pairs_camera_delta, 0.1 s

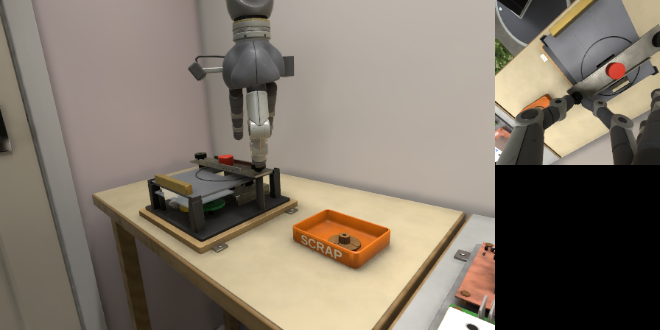R 18 -24 503, 6 96 26, -5 -25 97, 12, tips 0 -18 176, 30 124 157, 0 17 178, -30 124 157. Camera 1028, -7 -97 -25

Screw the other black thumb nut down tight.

position x=-2 y=+0 z=+0 rotation rx=-1.1 ry=-24.1 rz=-6.6 thumb thumb_x=+0 thumb_y=+0 thumb_z=+0 index index_x=+0 index_y=+0 index_z=+0 middle middle_x=+0 middle_y=+1 middle_z=+0 ring ring_x=+0 ring_y=+0 ring_z=+0
